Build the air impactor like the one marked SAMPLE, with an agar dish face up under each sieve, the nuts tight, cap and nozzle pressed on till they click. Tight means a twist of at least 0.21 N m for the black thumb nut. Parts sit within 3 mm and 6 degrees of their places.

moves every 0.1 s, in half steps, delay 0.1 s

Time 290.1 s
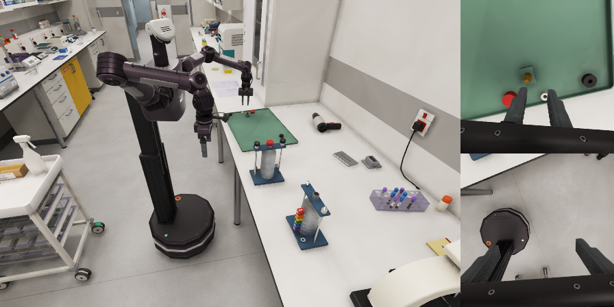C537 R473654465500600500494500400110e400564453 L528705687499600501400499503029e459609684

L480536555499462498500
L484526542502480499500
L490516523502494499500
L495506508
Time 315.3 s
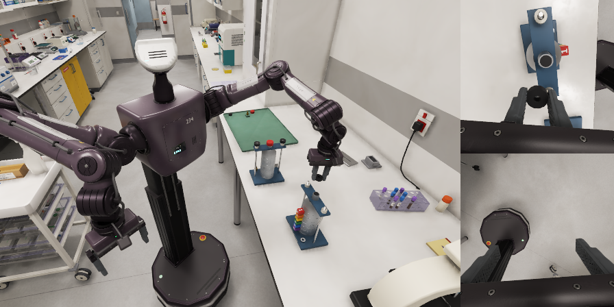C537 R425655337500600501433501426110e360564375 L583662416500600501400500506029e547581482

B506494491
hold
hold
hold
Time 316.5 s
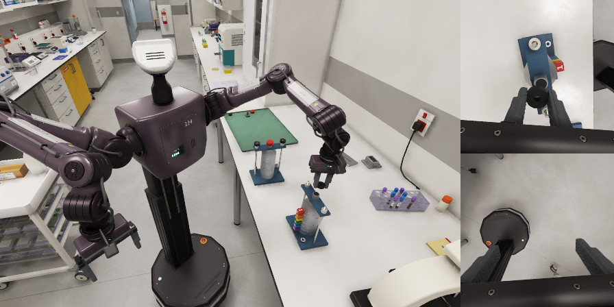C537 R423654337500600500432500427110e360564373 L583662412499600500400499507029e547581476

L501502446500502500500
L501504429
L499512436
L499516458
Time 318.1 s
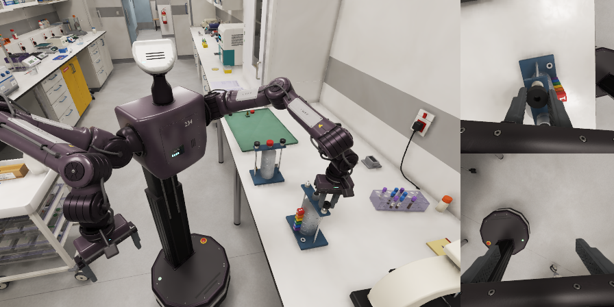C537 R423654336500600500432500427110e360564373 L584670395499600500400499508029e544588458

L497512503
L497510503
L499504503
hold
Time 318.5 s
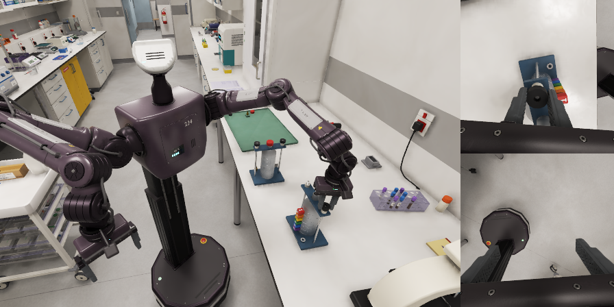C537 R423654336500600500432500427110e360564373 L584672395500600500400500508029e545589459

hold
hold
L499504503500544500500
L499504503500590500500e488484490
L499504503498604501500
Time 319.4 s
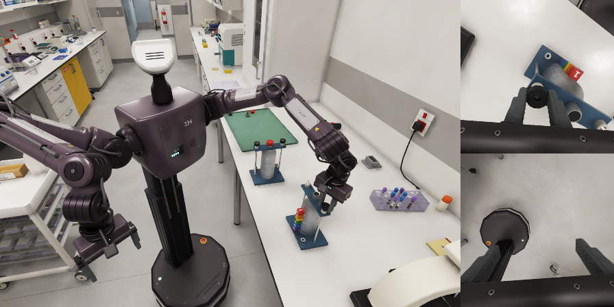C537 R423654336500600500432500427110e360563373 L584672395500600500455500589029e543586458

L499504503498606501500e500506494
L499504503498604501500e500506494
L499504503498606501500e500504494
L499504503498606501500e500504496
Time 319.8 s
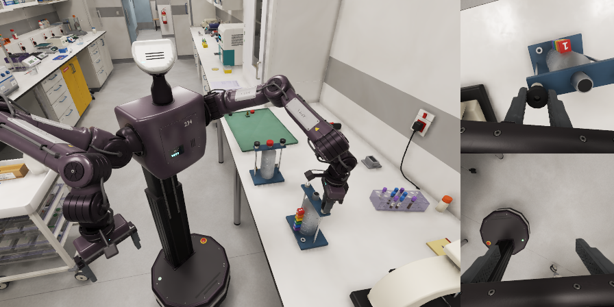C537 R423654336500600500432500427110e360564373 L584672395500600500531500595029e543586458

L499504503498606501500e500504496
L499504503498606501500e500504494
L499504503499606503500e500508494
L499502503499606503500e502512493
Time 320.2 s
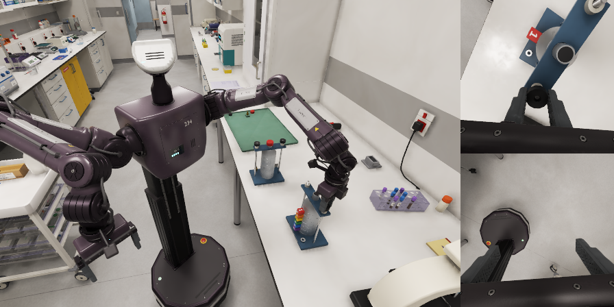C537 R423654336500600500432500427110e360564373 L584672395500600500590500544029e543586458

L499502503498606501500
L499502503498604501500e498500494
L499502503500598500500e501510491
L499502503501560502500
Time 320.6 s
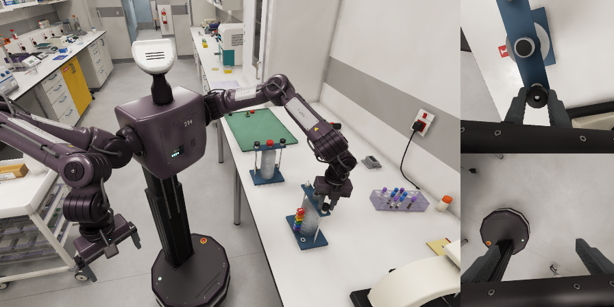C537 R423654336500600500432500427110e360564373 L584672395500600500594500467029e543586458

L499502503499522503500
hold
hold
L499502503500500500512
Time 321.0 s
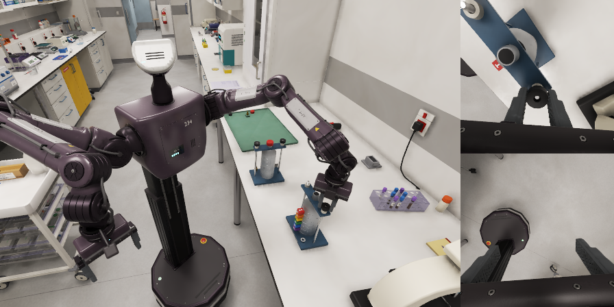C537 R423654336500600500432500427110e360564373 L584672395500600500587500450029e543586458

hold
hold
hold
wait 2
L498498505500492500500
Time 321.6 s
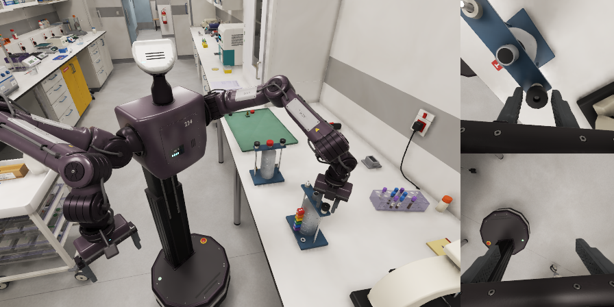C537 R423654336500600501432500427110e360564373 L584672395500600500587501450041e543586458

L498498505500454500500
L498500505500414500500
L500500504500396500500
L500500504500392500500
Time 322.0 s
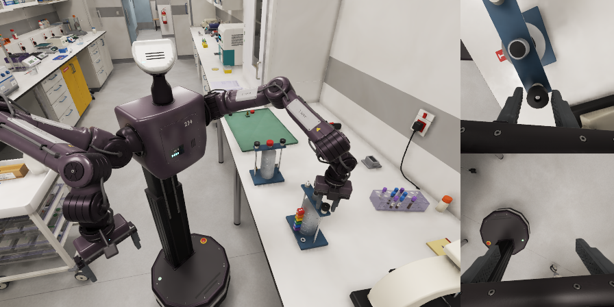C537 R423654336500600500432500427110e360564373 L584672395500600500598501482041e544588458

L500500504500392500500e502512493
L500500504500394500500
L497496503502394499500e496506491
L497498503502392499500e494500490
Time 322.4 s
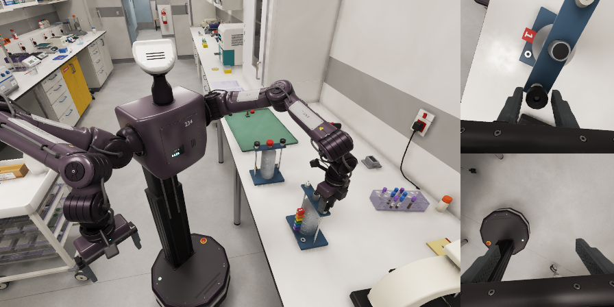C537 R423654336500600500432500427110e360564373 L584672395499600500574500568041e545591459

L498498501500392500500e495498491
L499500503500392500500
L500500504500392500500e498506490
L500500506500392500500e495496493
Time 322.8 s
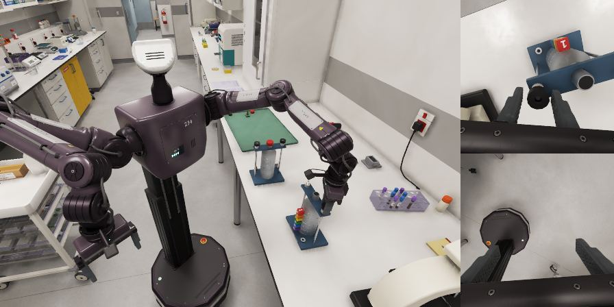C537 R423654336500600500432500427110e360564373 L584672395499600500500500600041e545591458

L498498505502394499500
L497498503502392499500e498510488
L497500503500392500500e497500493
L499498503500392500500e495498493
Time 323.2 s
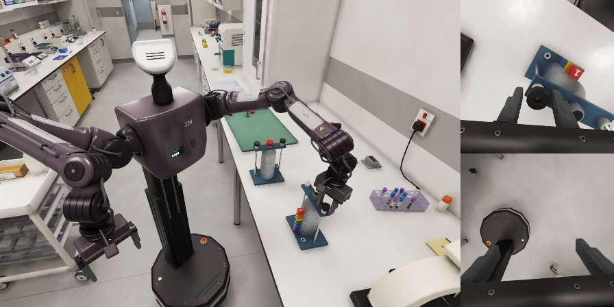C537 R423654336500600500432500427110e360564373 L584672395500600501434499575041e545591458

L500500504500392500500e497504493
L498500505500392500500e499506492
L500498504500392500500e497502493
L500498504500392500500
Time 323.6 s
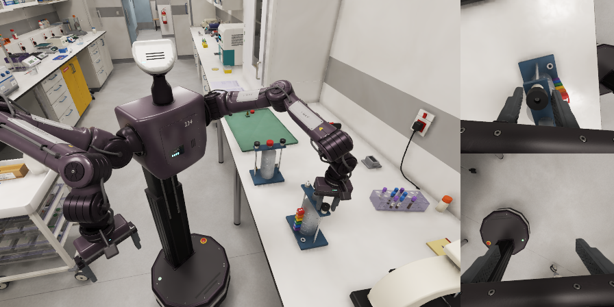C537 R423654336500600501432500427110e360564373 L584672395499600500400499493041e545590458

L497500503500394500500e498506490
L498500505500400500500e496500491
L497498503500438500500
L498498505500478500500
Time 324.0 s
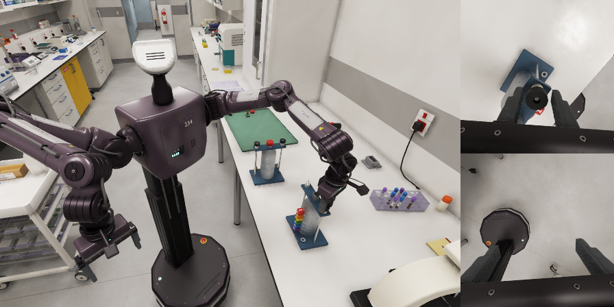C537 R423654336500600500432500427110e360564373 L584672395500600500432500427041e545591459

L500500504
L500500504500500500482
hold
hold
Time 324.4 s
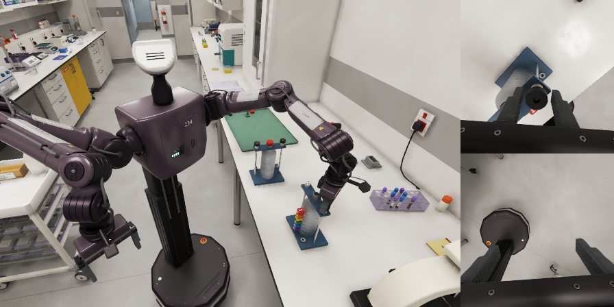C537 R423654336500600500432500427110e360564373 L584672395500600500435500424041e545591458

hold
hold
hold
L497498503500508500492
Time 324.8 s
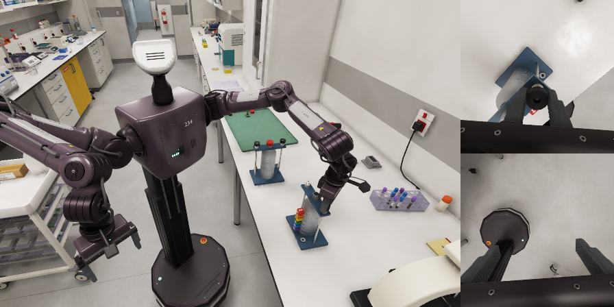C537 R423654336500600500432500427110e360564373 L584672395500600500435500424029e545591459

L497498503500548500500
L497498503498588501500e489482489
L497498503498606501500
L497498503498610501500
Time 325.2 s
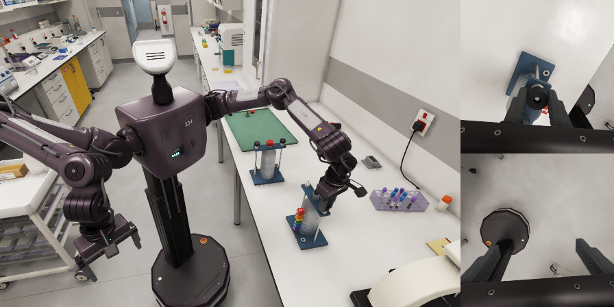C537 R423654336500600500432500427110e360564373 L584672395500600500405500470029e544587458

L499498503500610500500e492494490
L499498503500610500500e496502489
L499498503498608501500e497502493
L499498503498610501500e499506492
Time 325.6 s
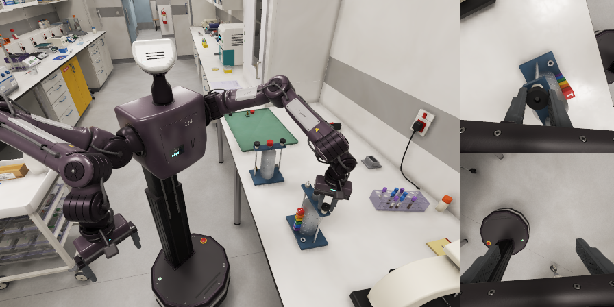C537 R423654336500600500432500427110e360564373 L584673395500600500414500550029e543586458

L499498503500610500500e499508492
L499498503498610501500
L499498503498610501500e497502493
L499498503500610500500e499510492
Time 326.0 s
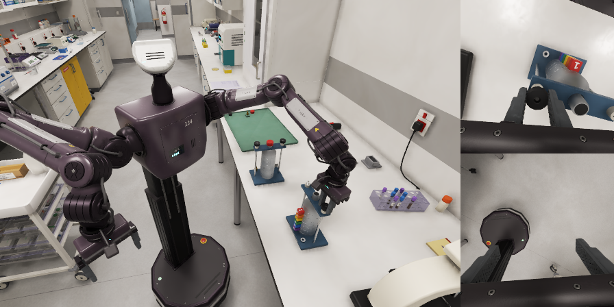C537 R423654336500600500432500427110e360564373 L584673395499600500470500595029e543585458

L499498503500610500500e499508492
L499498503498610501500e497500493
L499498503498610501500e497502493
L499498503498610501500e499506492
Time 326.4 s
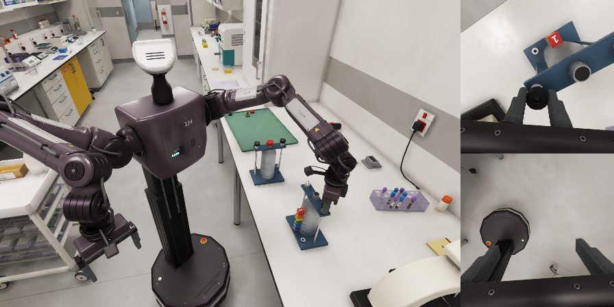C537 R423654336500600500432500427110e360564373 L584673395500600501559500580029e543586458

L499496503498610501500e501508491
L499496503498610501500e500506494
L498496501498610501500
L498496501498610501500e499504492
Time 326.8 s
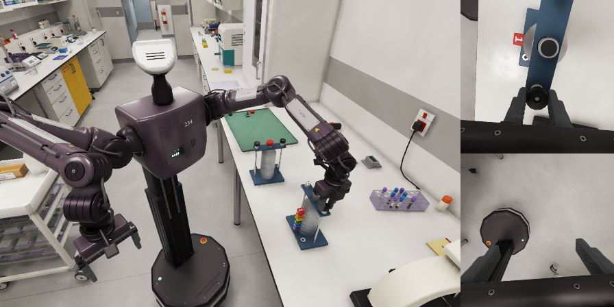C537 R423654336500600500432500427110e360564373 L584673396500600501600500510029e542585458

L498496501499610503500e502512493
L498496501499602503500e500508494
L498496501498564501500
hold
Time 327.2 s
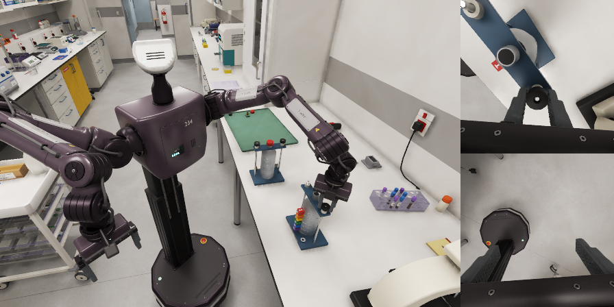C537 R423654336500600500432500427110e360564373 L584673395500600501583500444029e543586458

hold
hold
L498496501498500501511
hold
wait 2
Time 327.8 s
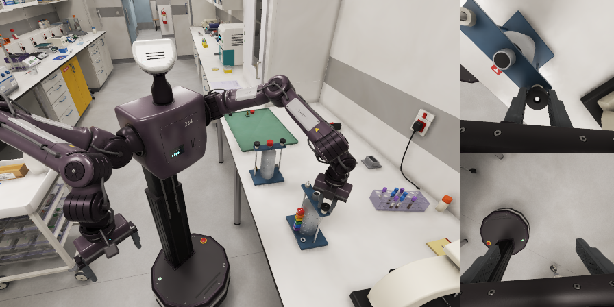C537 R423654336500600500432500427110e360564373 L584673395500600500582500443029e543586458

hold
hold
L498500505501474502500
L498500505500430500500
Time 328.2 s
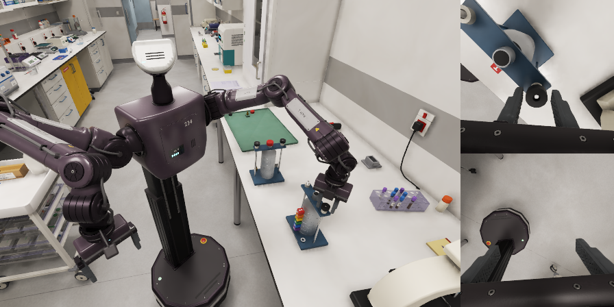C537 R423654336500600500432500427110e360564373 L584672395499600500586501449040e543586458

L500500504500400500500
L500498506500390500500
L498500505500390500500
L500500504500392500500e499510487
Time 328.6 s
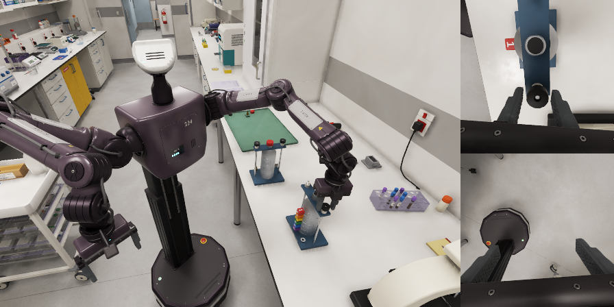C537 R423654336500600500432500427110e360564373 L584672395500600500596500526040e545591459

L500500504502392499500e493500488
L497496503502390499500e494500490
L497498503500390500500e496502491
L499500503500392500500
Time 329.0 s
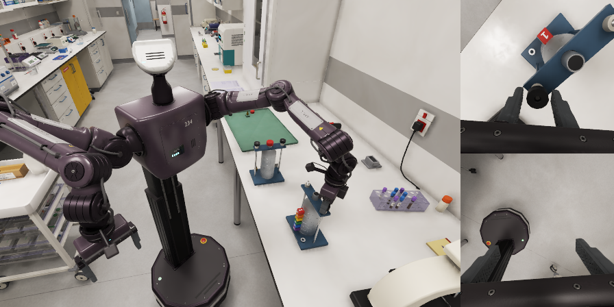C537 R423654336500600501432500427110e360564373 L584672395499600500545500589040e545590458

L500500504500390500500e498506490
L500500504500390500500e495498493
L497498503500390500500
L497498503500390500500e499506492
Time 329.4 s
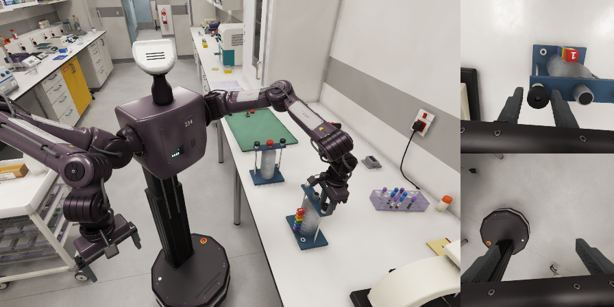C537 R423654336500600500432500427110e360564373 L584672395499600500464500593040e545591459

L498500505502390499500e494498490
L500498504502390499500e494498490
L500500504500390500500e499506492
L500500504500392500500e499506492
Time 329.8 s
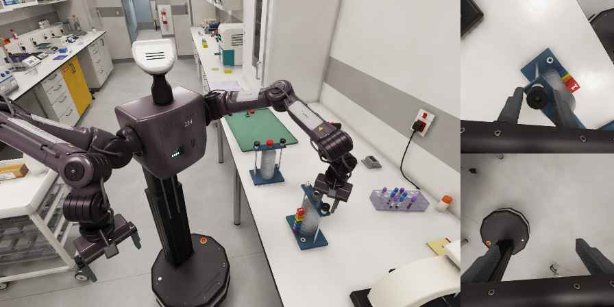C537 R423654336500600500432500427110e360564373 L584672395500600500407500536040e545591458

L498500505500392500500e497502493
L497498503500390500500e497502493
L497498503500390500500e496504491
L500498504500390500500e498506488
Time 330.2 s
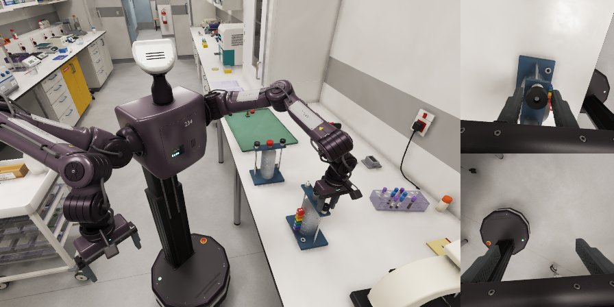C537 R423654336500600500432500427110e360564373 L584672395500600500411500455040e545590458

L500498504500416500500e498506490
L499500503500460500500
L498500505
hold
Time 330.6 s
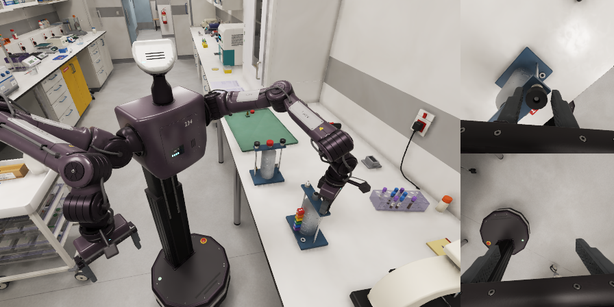C537 R423654336500600500432500427110e360564373 L584672395500600500435500424040e545591458

L500498504500500500483
hold
hold
hold
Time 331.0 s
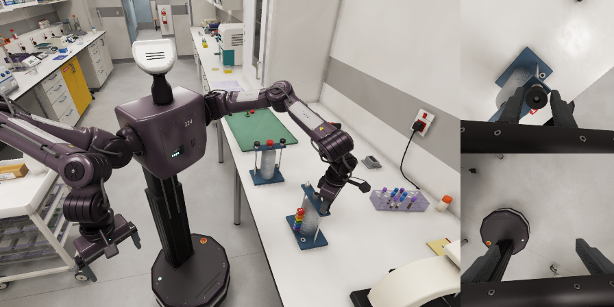C537 R423654336500600500432500427110e360564373 L584672395500600501435500424030e545591458

hold
hold
L497500503498526501492
L497500503498570501500e491486493
L497500503498600501500
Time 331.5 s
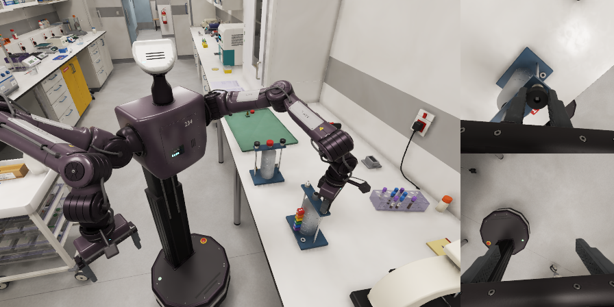C537 R423654336500600500432500427110e360564373 L584672395500600500429500429029e545590458

L497500503498608501500
L497500503500610500500
L497500503498610501500e496498491
L499500503498610501500e500506494
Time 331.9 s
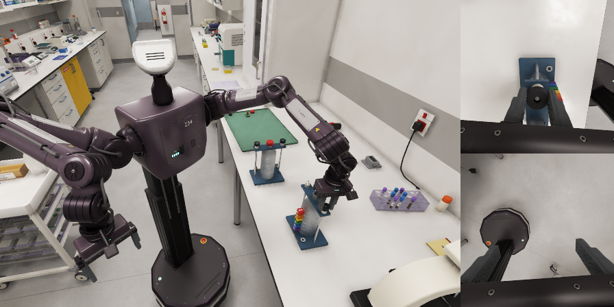C537 R423654336500600500432500427110e360564373 L584672395500600501401500512029e543586458

L500500504500610500500e499506492
L500498504500610500500e499506492
L500498504498610501500e500504496
L499498503498608501500e499506492
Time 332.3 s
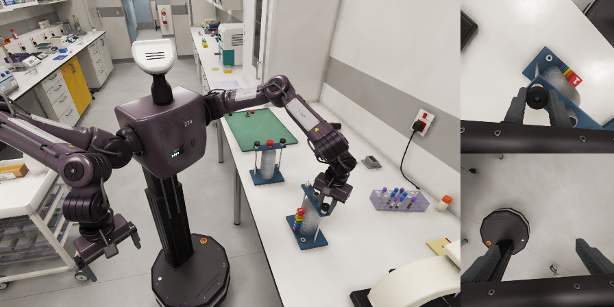C537 R423654336500600500432500427110e360564373 L584672395500600500434500575029e543586458

L499498503500610500500
L499498503500610500500e498506490
L499498503498610501500
L501498502498610501500e499506492
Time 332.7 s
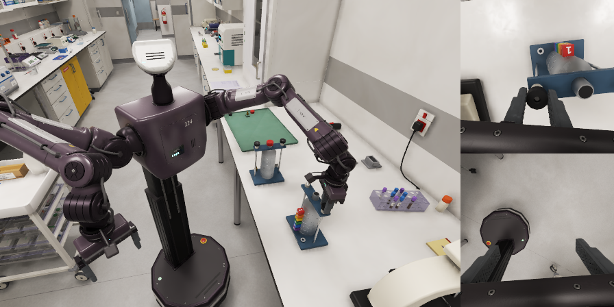C537 R423654336500600500432500427110e360563373 L584672395500600500522500598029e543585458

L501498502500610500500e498510490
L501498502498610501500e500508494
L499498503498610501500e500504494
L498498501498610501500
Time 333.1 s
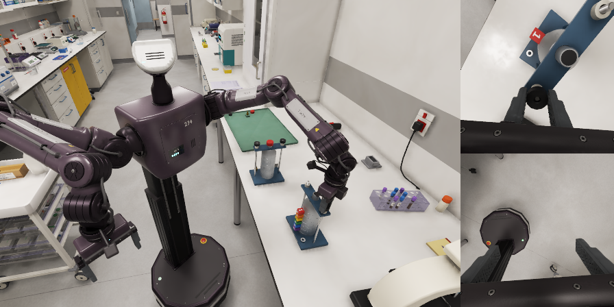C537 R423654336500600500432500427110e360564373 L584672396500600501587500549029e543586458

L498498501498610501500e497502493
L498498501498610501500e500508494
L498498501498610501500e502508493
L498498501499586503500
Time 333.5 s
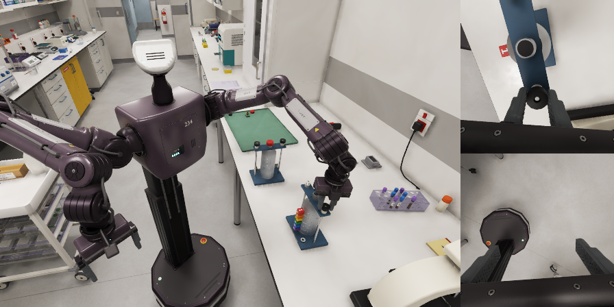C537 R423654336500600500432500427110e360564373 L584672396500600501595500468029e543586458

L498498501499540503500
hold
hold
L498498501498500501511
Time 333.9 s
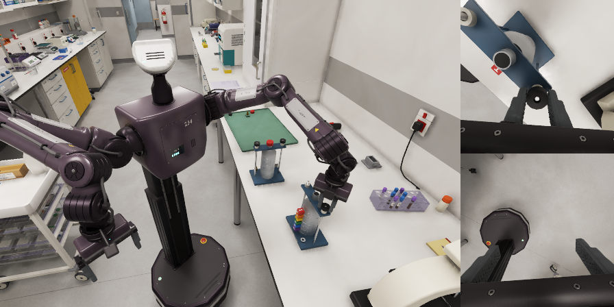C537 R423654336500600500432500427110e360564373 L584672396500600501582500443029e543585458

hold
hold
hold
hold
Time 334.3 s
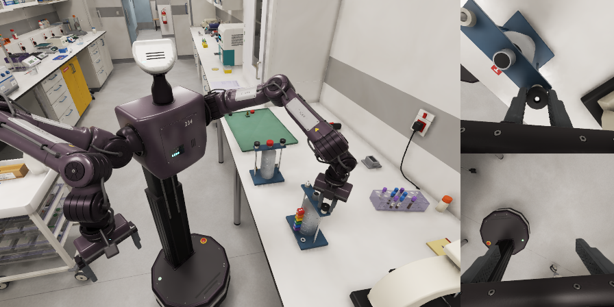C537 R423654336500600500432500427110e360564373 L584673396500600500582500442029e543585458

hold
L498498505500492500500
L498498505500454500500
L500500504500412500500
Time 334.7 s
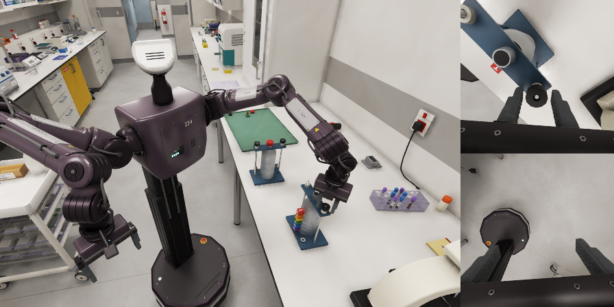C537 R423654336500600500432500427110e360564373 L584672395500600500586500448040e543586458

L500500504500394500500
L500500504500390500500
L498500505501390502500e503518490
L498498505500390500500e499508487
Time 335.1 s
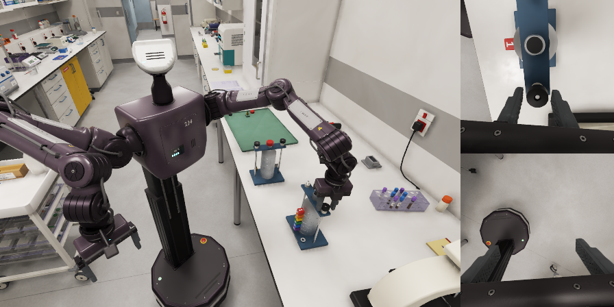C537 R423654336500600500432500427110e360564373 L584672395499600500597501526040e545590459

L497498503502392499500e496504491
L497500503500392500500e498506490
L499500503500390500500e496502491
L500498504500390500500
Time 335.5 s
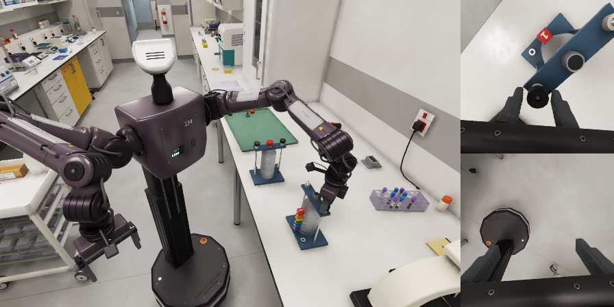C537 R423654336500600500432500427110e360564373 L584672395499600500546500589040e545590458

L499498503502390499500e496508491
L500500504502390499500e494500490
L499498503500392500500e495498491
L498498505500392500500
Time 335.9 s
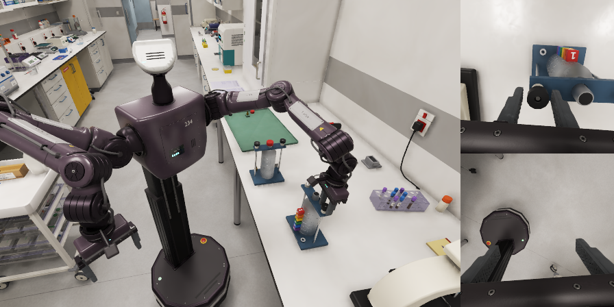C537 R423654336500600500432500427110e360564373 L584672395500600500465499594040e545590458

L498500505500390500500e499506492
L500500504500390500500e495496491
L500498504500390500500e496500489
L497498503500390500500e498506490
